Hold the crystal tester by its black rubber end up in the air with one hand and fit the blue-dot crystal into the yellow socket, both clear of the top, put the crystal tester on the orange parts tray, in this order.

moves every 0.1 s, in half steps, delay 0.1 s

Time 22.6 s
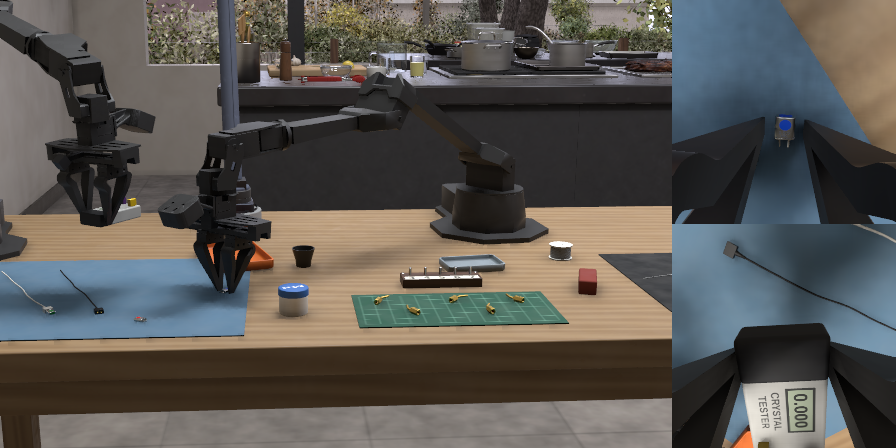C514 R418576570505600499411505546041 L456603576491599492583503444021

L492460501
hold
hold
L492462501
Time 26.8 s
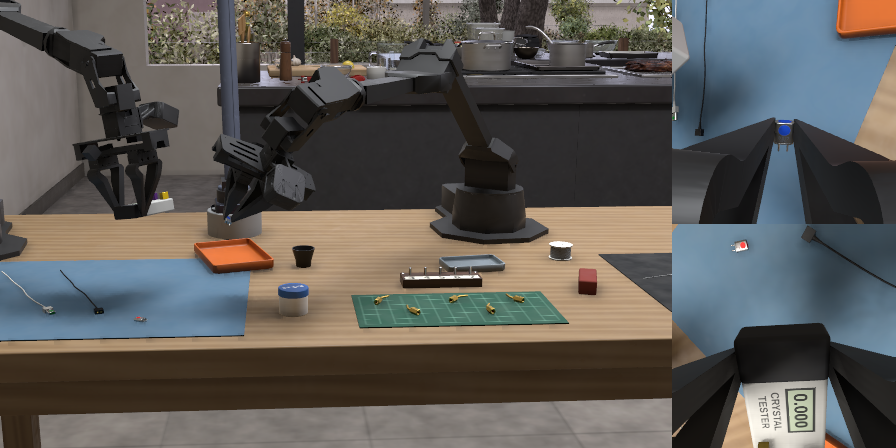C514 R433572566519597485412524541041 L460572573435573523571547553010

R556466488484496484500 L510400483578460539500
R550466488486496484500 L510410483571470534500
R542468489487498486500 L508428487555480527500
R533470490489498489500 L505436489536488520500
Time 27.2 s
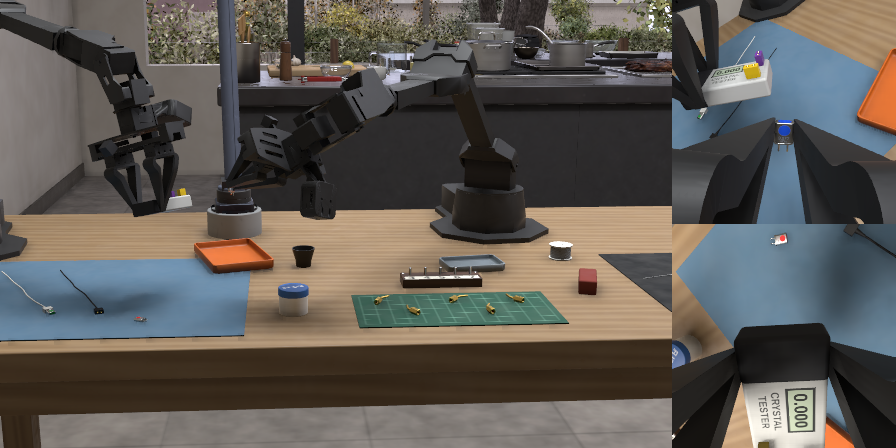C514 R440570565525594479413532537041 L462561571418547533548526584010

L503448492518492514500
hold
hold
hold
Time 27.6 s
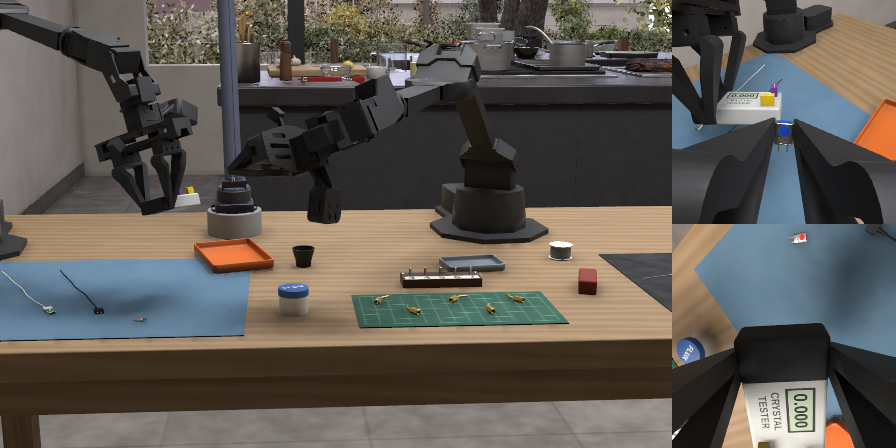C514 R442570564527593477413534536041 L462557570414538535544517588010

L492470501497500506497
L481466506499502506500
L467466508503502506500
L450466512505504507500
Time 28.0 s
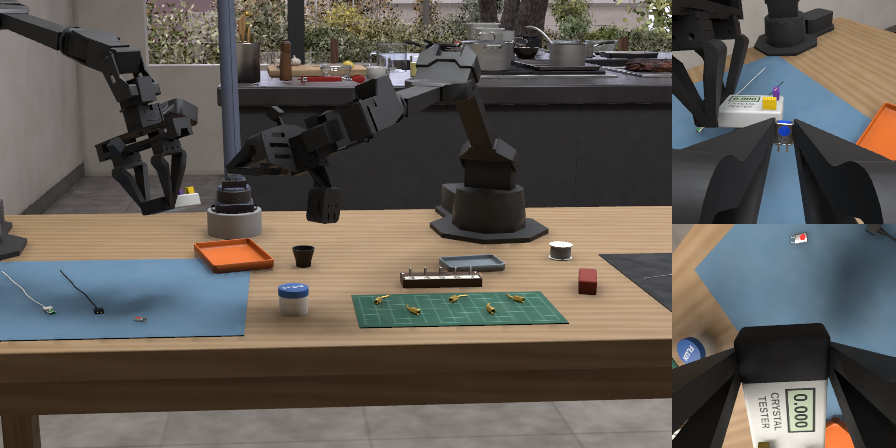C514 R442570564527593477413534536041 L461557570414537535543515589010

L437468519505506507500
L431470520505506507500
L433474520503506508500
L440478517
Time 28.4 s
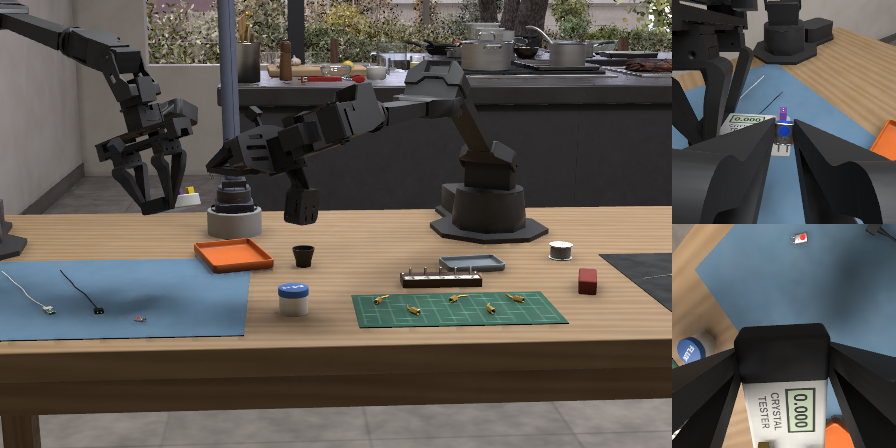C514 R442570564527593477413534536041 L452557572414534539545510589010

L452480515497504510500
L462480512
L473478509495502509500
L481476508
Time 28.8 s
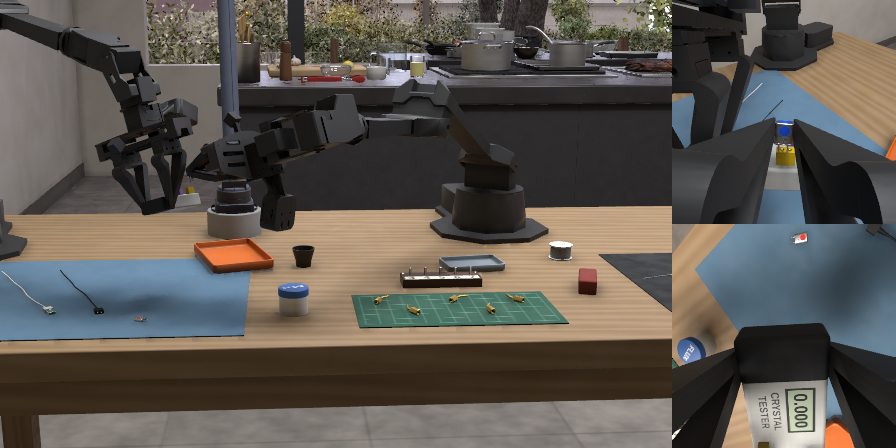C514 R442570564527593477413534536041 L446558574415532540546511588010

L489470505
L496464502
L498464502495500505500
L498466502495500505500
